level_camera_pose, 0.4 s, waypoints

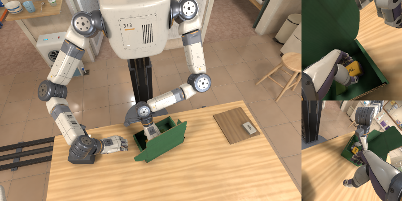R -208 829 286, 0 100 0, 87 0 48, 70, tips 15 4 125, 21 90 125, 4 89 126, -12 90 122, -27 92 108. L -31 922 344, 0 100 0, -47 0 88, 44, tips 14 -15 124, 21 -74 125, 4 -74 125, -12 -74 122, -28 -90 109. Base. Camera 1762, -3 82 56, 100 4 0
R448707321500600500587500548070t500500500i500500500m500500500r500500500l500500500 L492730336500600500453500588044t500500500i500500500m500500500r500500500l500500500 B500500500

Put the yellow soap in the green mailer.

L492730336500600500453500588063t501511500i500487500m500487500r500488500l500492497
